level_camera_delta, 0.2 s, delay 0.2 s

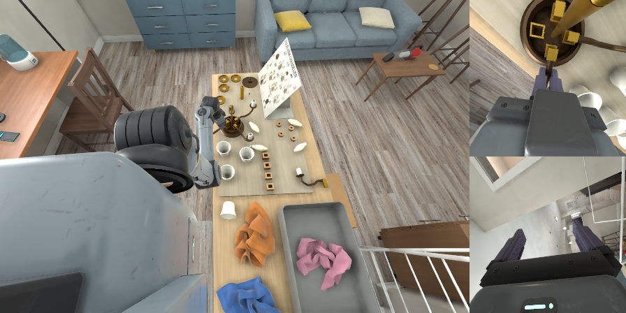R 452 242 -419, 98 -18 3, 16 95 26, 94. L -78 829 610, 17 98 13, 61 0 -79, 11. Base. Head 85 63. Camera 1723, 0 89 45, 100 0 0

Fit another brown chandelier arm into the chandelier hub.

R500500500 L499511500500500501489 E500500
